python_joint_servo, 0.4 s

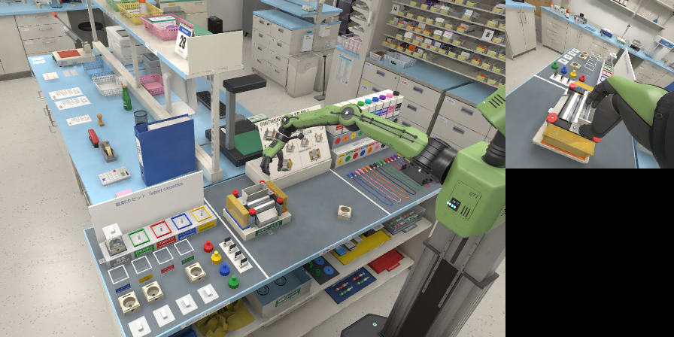R joints -51 94 40 59 102, 330 -690 246, 1 20 -98, 100 -1 1, 46, tips 15 17 125, 24 78 126, 6 78 125, -10 40 66. Torso joints 860. Base. Camera 1155 361 1209, -45 -67 -58, -85 53 5
arm.servo_j([-0.893, 1.648, 0.703, 1.025, 1.781])
arm.gripper.move(0.046)
arm.move_thumb(0.015, 0.017, 0.125)
arm.move_index(0.024, 0.078, 0.126)
arm.move_middle(0.006, 0.078, 0.125)
arm.move_ring(-0.010, 0.040, 0.066)
torso.move(0.860)
base.move(0.000, 0.000, 0.000)

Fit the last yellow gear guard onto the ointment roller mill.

arm.servo_j([-0.902, 1.760, 0.609, 1.099, 2.079])
arm.gripper.move(0.060)
arm.move_thumb(0.015, 0.010, 0.125)
arm.move_index(0.024, 0.084, 0.125)
arm.move_middle(0.006, 0.084, 0.125)
arm.move_ring(-0.010, 0.040, 0.065)
